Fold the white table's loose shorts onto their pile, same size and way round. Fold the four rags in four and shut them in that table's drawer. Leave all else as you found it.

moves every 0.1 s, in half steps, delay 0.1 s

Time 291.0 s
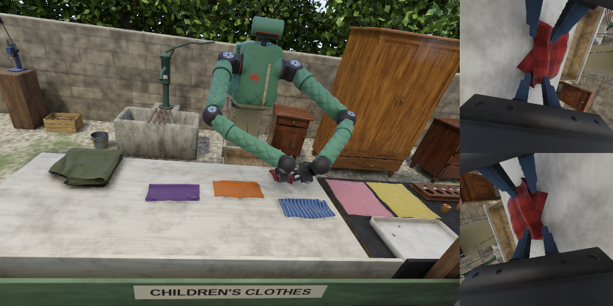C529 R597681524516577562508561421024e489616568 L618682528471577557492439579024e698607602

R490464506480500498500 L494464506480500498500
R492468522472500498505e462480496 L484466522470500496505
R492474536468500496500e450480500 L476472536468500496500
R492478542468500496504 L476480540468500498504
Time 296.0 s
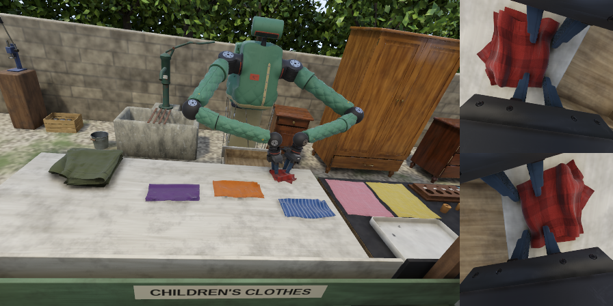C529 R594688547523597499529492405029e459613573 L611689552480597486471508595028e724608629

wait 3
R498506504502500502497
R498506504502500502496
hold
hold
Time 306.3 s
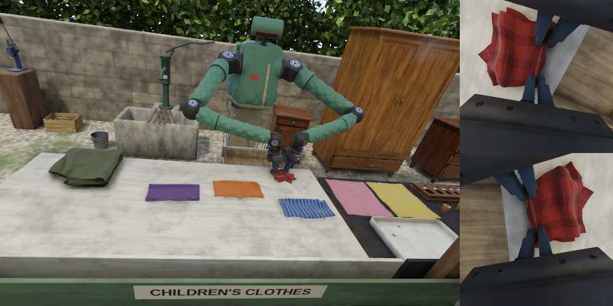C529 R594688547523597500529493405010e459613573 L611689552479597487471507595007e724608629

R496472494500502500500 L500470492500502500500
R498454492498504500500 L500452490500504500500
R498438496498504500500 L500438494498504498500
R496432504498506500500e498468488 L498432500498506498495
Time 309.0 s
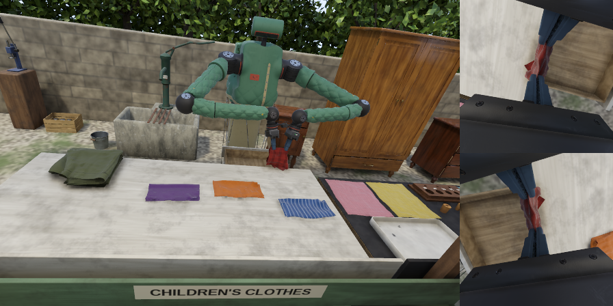C529 R589661568524595482510479403003e450605573 L607661570480595478490521597003e732596634

R496522520 L496520520
R496534518496500498500e500520508 L496534520496500500500
R498542510494500498500e500520508 L498542512494500500500
R498550506 L498550506
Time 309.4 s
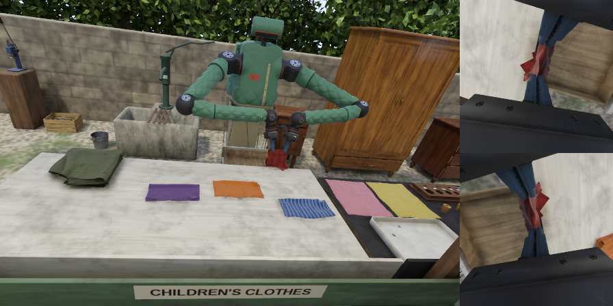C529 R589668571525595480510476403003e450609575 L607668573480595475490523597003e732600637

R498550504496500500500 L498550502496502498500
R498540502496500500500 L498542502496502498500
R496530500 L498530502496500498500
R496516502498500500500 L498514502
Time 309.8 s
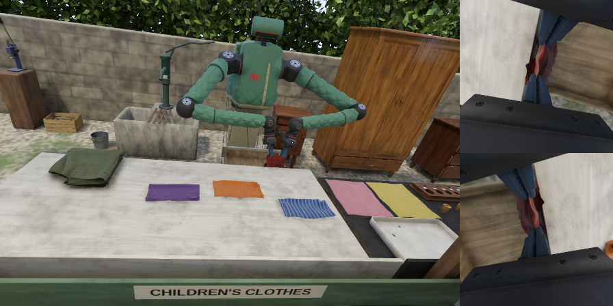C529 R589678571525594478510475404003e450614577 L607678573480594473491526596003e731604638

L498502502
hold
hold
hold
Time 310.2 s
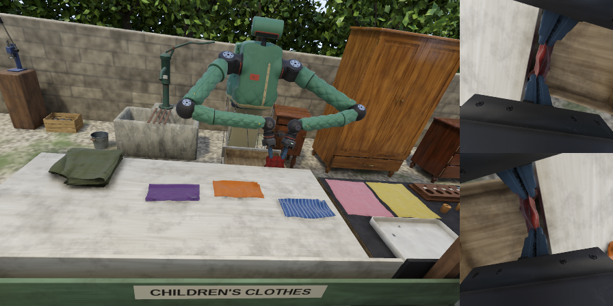C529 R589678571525594477510474404003e450614577 L607679573481594473490526596003e731605638

hold
hold
hold
hold
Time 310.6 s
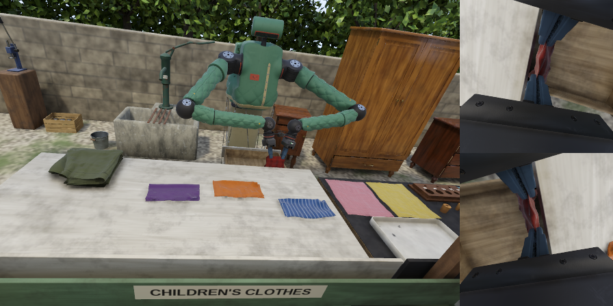C529 R589678571525594477510474404003e450614577 L607678573481594473490526596003e731605638

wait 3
R498478502502500500500 L498478502502500500500
R496458500504500500500 L496458500504500500500
R492442500506500500500 L494440500506500500500e500470480
R492434500508500500500 L492432500508500502500e498466478
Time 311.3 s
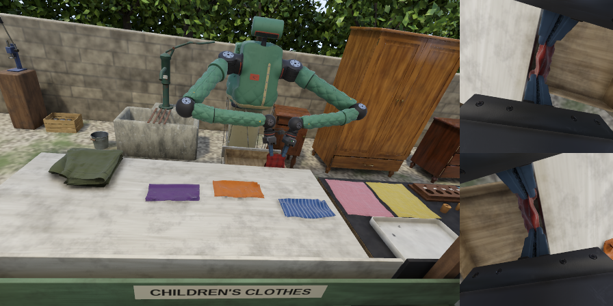C529 R588673571525595479510476403003e449612577 L607673573480595475490524597003e731603637

R492428498510500502500 L492430496510500502500
R492432494510500502500e498460486 L492432494510500500500
R492434484508500500500e496460488 L492434486508500500500
R494434476508500500500e498460488 L492432476508500500500
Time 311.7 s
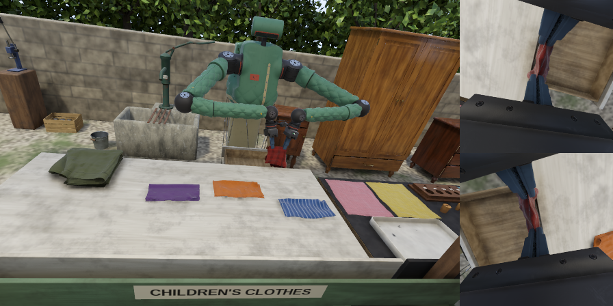C529 R587658570524596486510483402003e448604574 L605658571479596481490517598003e731596633

R494434462508500502500 L494434462508502500500
R494440452508500502500 L494440450508502500500
R496454446508500500500 L494456446508500500500
R496470444508500500500 L496470444506500500500
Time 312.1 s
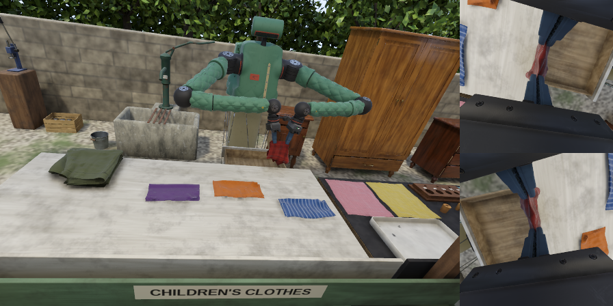C529 R586645559524597492510490401003e447594571 L604645561479597488490510599003e727589625

R496484442 L496482442504500500500
R496490440502500500500 L496490440
R494494436 L496494436500500500500e472496464
R494494432502502500500 L496494432502500500500
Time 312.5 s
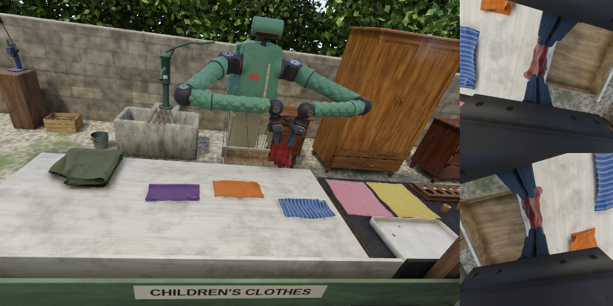C529 R586643545523597495510493401003e448592570 L604643547479597491490507599003e723587618

R496494430 L496494430
R498494430502500500500e526492488 L498496430502500500500
R500496430e526492488 L502496430
R504498430 L504496432
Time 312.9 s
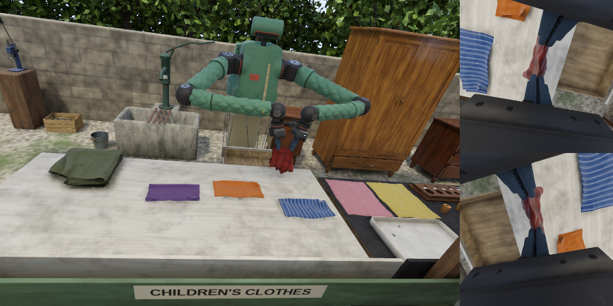C529 R586642529523597497510495401003e452590568 L604643531478597493490505599003e717587611

R506504428496500500500 L504502428496500500500
R506510422494500500500 L506510422494500500500
R504518428494500500500 L506518428494500500500
R504524440492500498500 L506524438492498498500e466512472
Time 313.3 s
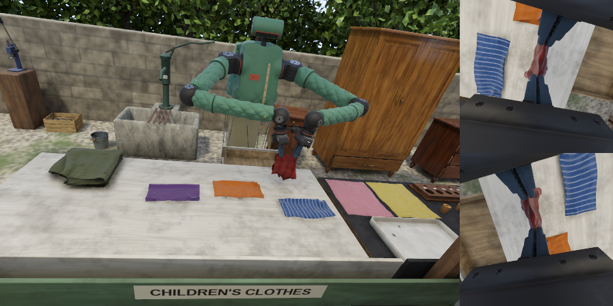C529 R587644515523597495510492401003e456591567 L605645516478597491490507599003e712588607

R500530470486500498500 L502528470486500498500
R498534498480502498500e498520506 L498532498478500498500
R496542522472502498500e484522512 L496544524472500496500
R494548538468500496500e478530516 L494550540470500496500
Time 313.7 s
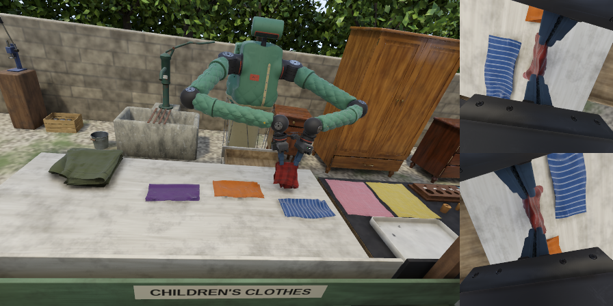C529 R588652509524596484510481402003e458593567 L606652511480596479490519598003e711590607

R494552546468500496500 L494550546468500496500
R494550548468500496500 L494550548468500496500
R494546550470500496500 L494546548470500496500
R492546554470500498500 L492546554470500498500
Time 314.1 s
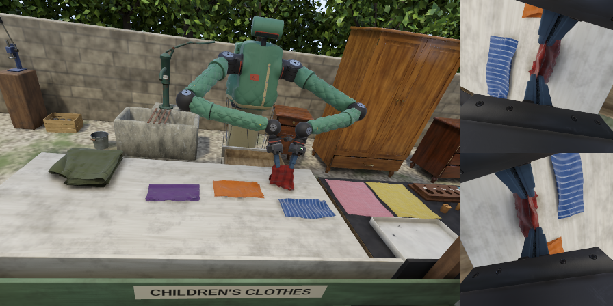C529 R587665520527587459509456411003e450602573 L605665522483588455491544589003e718599617

R492540554472500498500 L492542556472500498500
R494538556474500496500 L492540556474500498500
R494540558476500496500 L492540556476500496500
R492542556478500498500 L494540556478500496500
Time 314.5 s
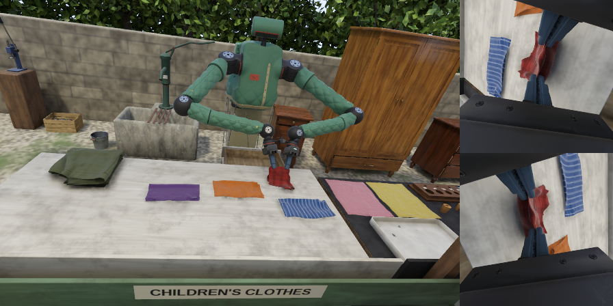C529 R586673531529578445508441420003e446610577 L604673532484579440492559580003e721607624

R492542554482500498500 L492540556480500498500
R492538552486500498500e496540522 L492540554484500500500e502538530
R492530544490500500500 L494530544490500498500e500526520
R494522532492500500500 L496522532494500498500
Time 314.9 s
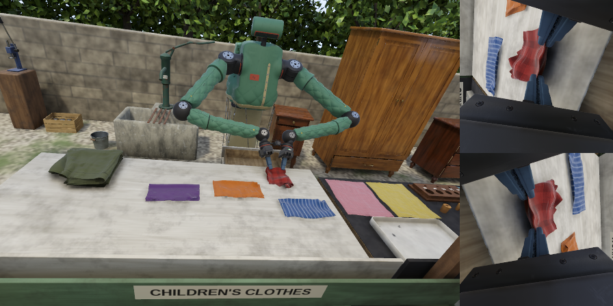C529 R584682543530570435507430429003e444622584 L602683545485570430493570571003e723618634

R496510516 L498510516
L498502506498500500500
R498498502
hold
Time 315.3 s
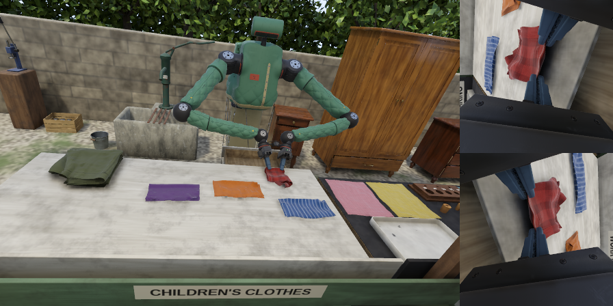C529 R584684545530569434507429430003e444623585 L602684547485569429493571570003e723619636

hold
hold
R498496502500500500517 L500496502500500500517
R498494502
hold
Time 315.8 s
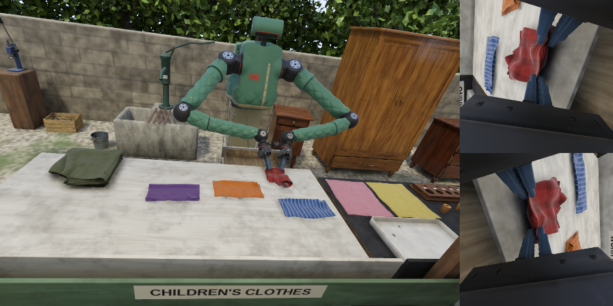C529 R584684545530569434507429430020e444623585 L602684547485569429493571570016e723619636

hold
hold
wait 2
R494484516500500500503 L500484518
R488472530500500500505 L504470532500500500504
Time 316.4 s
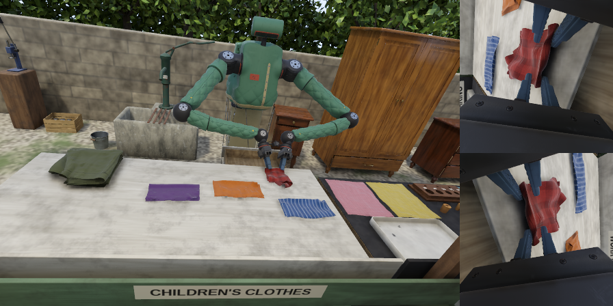C529 R584684545530569434507429430020e444623585 L602684547485569429493571570020e723619636

R484462530504500500500 L504462532506500500500
R480460522512500502500 L502460522512500498506
R476464506522502504500 L498462510520498498500
R474466496528502506500 L496466500530498498500
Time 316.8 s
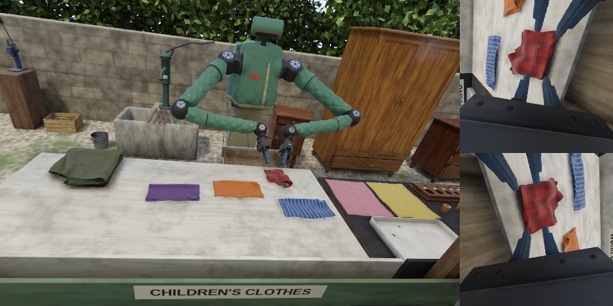C529 R579675550528575440508436424025e439618585 L603675553486575435493564576026e726614636

R474466490532502508500e492446478 L492466492534498500500e486456450
R472468486534502508503e494446478 L490468488534498500500
R468470480532502508500 L488470482534498498500
R466472474532502508504 L484472474532498498503
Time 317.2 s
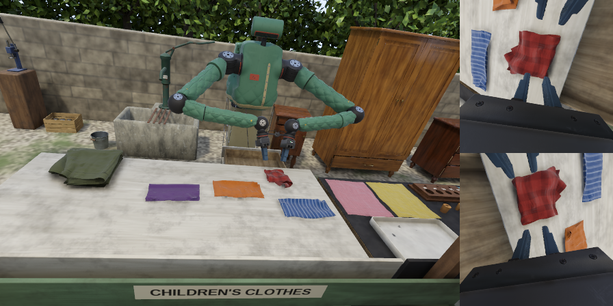C529 R574669547522589459510456411028e436607581 L602669550487589456492543590026e723605626

R464474460532502508500 L480474460532498498500
R466480452532502508500 L476480454532498500504
R472484452526502506500 L478484456528498500500
R480490462518502504500 L484490464518498500500
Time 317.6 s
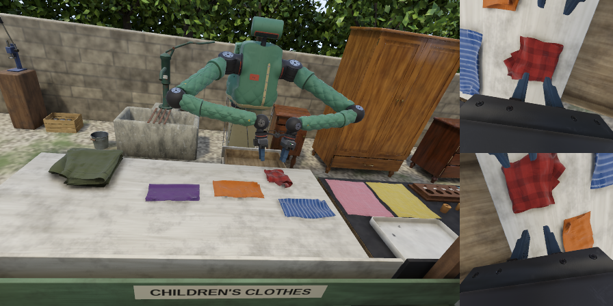C529 R567665537517597480510478403029e436600579 L597665540488597478490521597030e714601614

R488494482 L492492480508500500500
R496494498502500500500 L496494496502500500500
R500496504
hold
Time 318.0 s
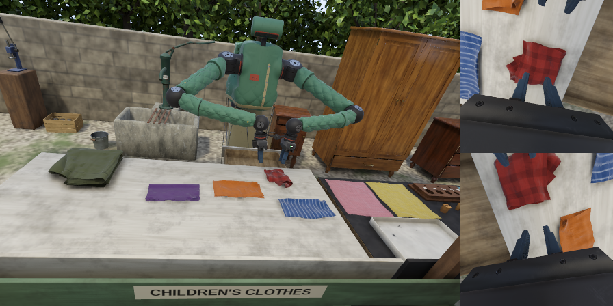C529 R565664534516597484510482402029e435599578 L596664537488597481490517598030e712601611

hold
hold
R500500500 L502500500
R500500500 L502500500
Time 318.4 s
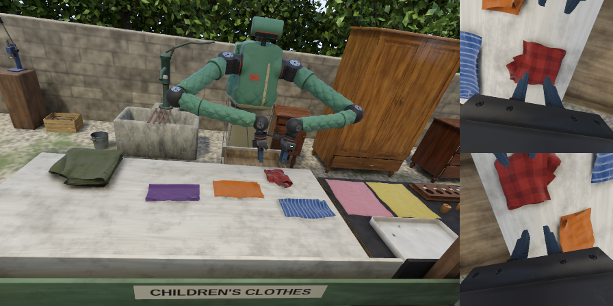C529 R565665534516597484510482402029e436599578 L596665537488597481490517598030e712601611

hold
L500498502
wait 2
R494498498500492502500 L496498498500508498500
R488498496500484502503 L494500492502518496500
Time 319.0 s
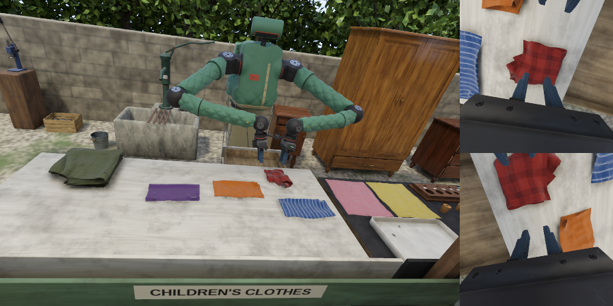C529 R565665534516597484510482402029e436599578 L597665537488597481490518598030e712601611

R482496494500476502500 L492502486502528494500e478490476
R476496492500470504500 L490502486502534492503e476490474
R476496490500468504500 L490502486502534492500e474492474
R476498492500468504500 L490506486502534494500e474494474
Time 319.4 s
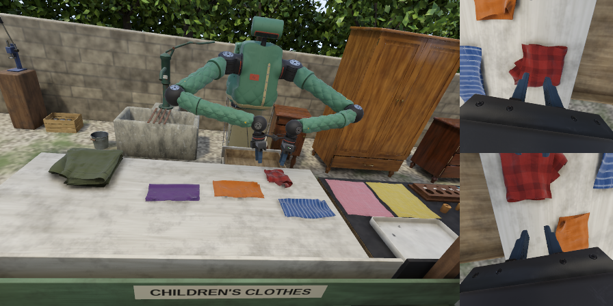C529 R562665532516598487527483405032e433597579 L595666534489598485510516598033e709599608

R478498492500468504500 L492506484502536494500
R480498494500468502500e498488498 L492506488502536492500
R480496494500470502500 L492504488500534492500
R478496492498468504503 L492506488500534492500
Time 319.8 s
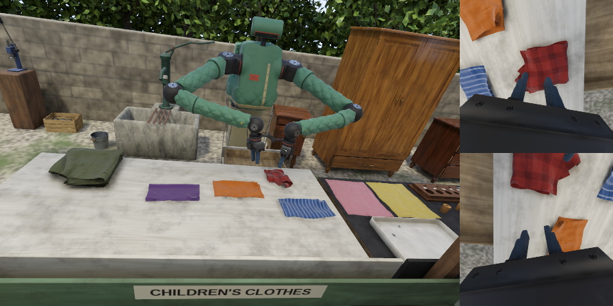C529 R557665530517598492552484416032e430592580 L593668530491599490539513591033e704596602

R480496494500468504500 L492508488502534492500
R482496494500468504500 L492508490502536494503
R484498496500468504500 L492508490502534494500
R484498496498468504500 L492508490502534494500
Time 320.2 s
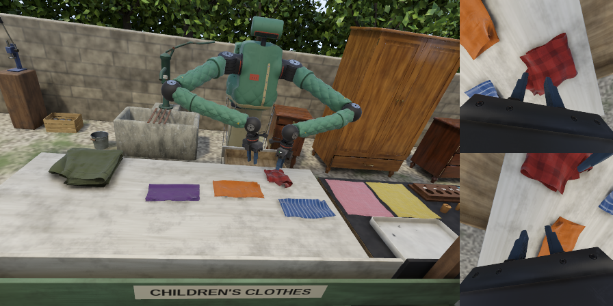C529 R552665528516599495571486431035e429590580 L591671527494600493562509578034e699595598

R486496496498468502500 L494508492502534496500
R486498496498466500500 L496510494500532496500
R486498496496464498500 L494512494500532496500
R486500496496464498500 L494512492502532498500
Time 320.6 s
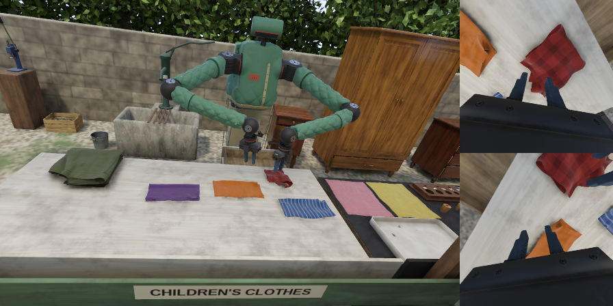C529 R549665526516599498586485452035e427589581 L590673525496600496580506560036e695595596

R486500496496464500500e502496498 L494514492502532498500e474502482
R486500496496464500500e504496496 L494514494502532498500
R488500496496466498500e504500498 L494514496500532498500
R490504498498466498503 L494514496500532496500
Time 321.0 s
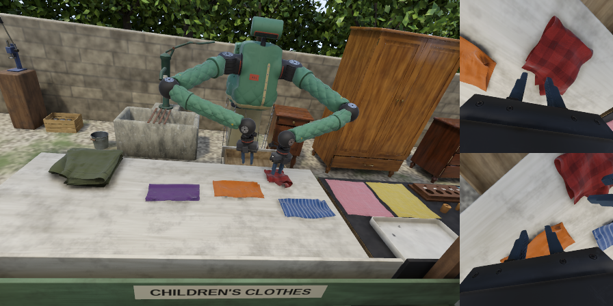C529 R545666525517599499596483477035e425588582 L588677523497600498592503539036e692594593

R490504498496464500500 L496516496502532496500
R490504498496464500500 L496518496502530498500
R492500500498472500500 L498514498500524498500
R494500500498480500500 L498508498500518498500
